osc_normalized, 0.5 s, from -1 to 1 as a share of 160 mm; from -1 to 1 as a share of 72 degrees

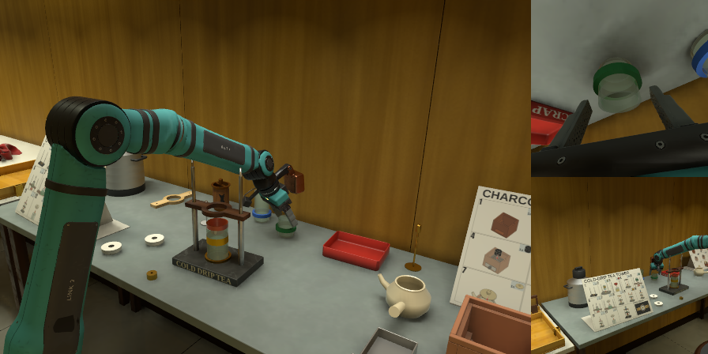R 832 -240 62, 39 -30 -87, 60 80 0, 80. Base. Camera -334 -632 610, 88 35 -32, 37 -93 1

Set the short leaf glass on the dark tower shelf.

[0.014, -0.014, -0.032, 0.000, 0.000, 0.000, -0.45, 0.000, 0.000, 0.000]
